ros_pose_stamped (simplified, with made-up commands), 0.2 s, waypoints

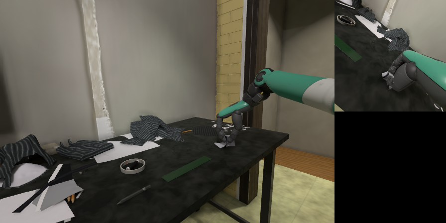R 551 -181 789, 2 0 -100, 98 18 2, 0, tips 22 50 151, 30 69 153, 6 70 153. Camera 194 430 1036, 76 -62 -18, -64 -77 -4
pose: {position: {x: 0.5512, y: -0.1812, z: 0.7887}, orientation: {x: 0.640, y: 0.768, z: 0.007, w: 0.007}}
gripper: {position: 0.0000}
thumb: {thumb_x: 0.0222, thumb_y: 0.0504, thumb_z: 0.1508}
index: {index_x: 0.0297, index_y: 0.0694, index_z: 0.1530}
middle: {middle_x: 0.0061, middle_y: 0.0701, middle_z: 0.1531}

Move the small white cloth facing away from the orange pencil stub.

pose: {position: {x: 0.5530, y: -0.1805, z: 0.7746}, orientation: {x: 0.640, y: 0.768, z: 0.005, w: 0.005}}
thumb: {thumb_x: 0.0223, thumb_y: 0.0531, thumb_z: 0.1500}
index: {index_x: 0.0296, index_y: 0.0669, index_z: 0.1521}
middle: {middle_x: 0.0061, middle_y: 0.0699, middle_z: 0.1530}
